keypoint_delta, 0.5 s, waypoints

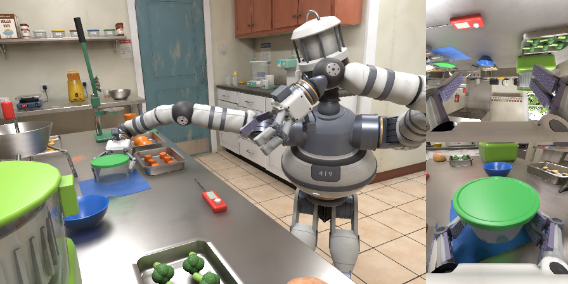R -352 354 981, 5 36 -93, -100 0 -5, 104. L 73 189 684, -80 59 -15, 19 1 -98, 120. Camera 386, -1 27 96, 100 5 0

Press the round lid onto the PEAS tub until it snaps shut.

R500500500516500501484500499 L500500500500501500500500500
